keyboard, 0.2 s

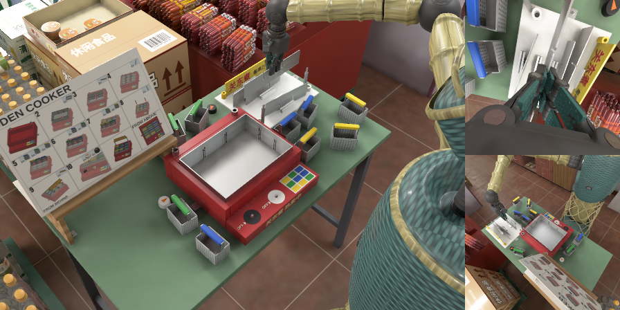R 146 1058 1357, -1 100 0, -69 -1 72, 2. Base. Camera 1233, 0 75 66, 100 0 0

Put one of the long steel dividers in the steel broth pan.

> a22 r11 s45 x2
